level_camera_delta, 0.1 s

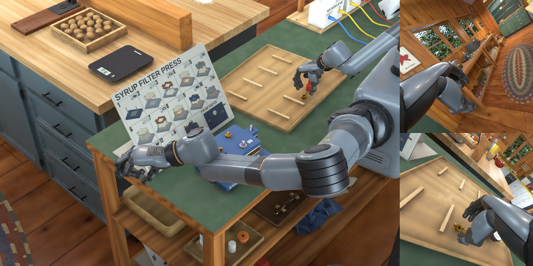R 362 1242 1702, 0 100 0, -68 0 73, 39, tips 16 19 124, 26 73 125, 6 74 124, -13 40 67. L -199 1027 1040, -44 90 2, 89 44 -8, 46, tips 17 -15 124, 26 -78 125, 6 -78 125, -13 -40 67. Base. Camera 1294, -2 65 76, 100 3 0

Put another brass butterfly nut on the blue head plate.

R499501501500497500496t501501500i500498500m500498500r500500500 L500500500i500500500m500500501r500500500 B500500500
